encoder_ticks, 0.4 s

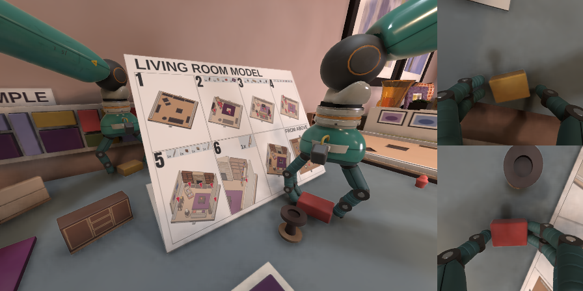R joints 108 73 -109 119 89 -58 26, 415 -236 28, 0 0 -100, 76 64 0, 55, tips 0 -38 146, 12 34 147, -12 34 147. L joints 103 37 -101 47 -69 70 151, 643 184 27, 0 -1 -100, -55 84 -1, 78, tips 0 48 145, 12 -47 147, -12 -47 146. Torso joints 445. Base. Camera 197 -14 227, 93 -14 -33, -15 -99 0
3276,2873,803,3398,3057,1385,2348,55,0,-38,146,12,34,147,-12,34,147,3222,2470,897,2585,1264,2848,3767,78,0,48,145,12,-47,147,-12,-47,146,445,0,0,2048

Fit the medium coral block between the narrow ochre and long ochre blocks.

3276,2873,803,3398,3057,1385,2348,37,0,-19,142,12,22,144,-12,22,144,3222,2470,897,2585,1265,2848,3767,68,0,40,145,12,-39,147,-12,-39,146,445,0,0,2048
